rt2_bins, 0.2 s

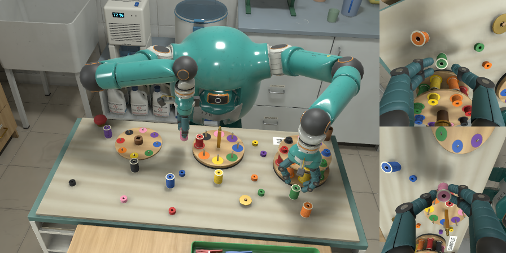R 416 -143 117, 0 -1 -100, -100 -4 0, 19, tips 0 -18 145, 12 18 146, -12 17 146. L 611 188 76, 0 -1 -100, -46 -89 0, 34, tips 0 26 145, 12 -26 146, -12 -25 146. Base. Camera 1326 -158 920, -76 3 -65, 3 100 1

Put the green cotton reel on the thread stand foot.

0 109 161 129 129 127 144 247 128 128 128 128 127 128 128 128 128 128 128 128 128 128 128 186 128 128 128 128 128 128 128 128 128 128 128 128
